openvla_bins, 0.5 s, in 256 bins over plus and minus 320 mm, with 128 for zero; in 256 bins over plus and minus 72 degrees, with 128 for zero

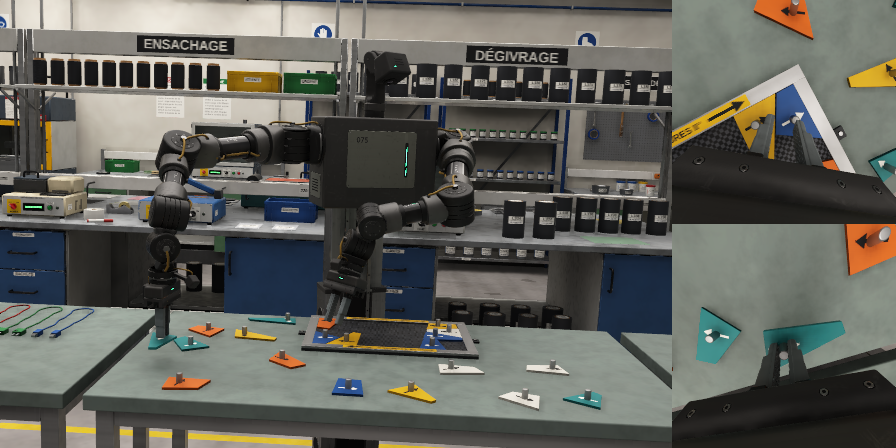R -416 258 1746, -4 99 13, -18 12 -98, 12. L -5 251 1930, -32 94 -14, -71 -14 68, 28. Base. Camera 581, 4 -99 -14

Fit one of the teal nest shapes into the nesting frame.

177 127 149 127 155 132 0 169 131 116 140 97 123 64 128 128 128
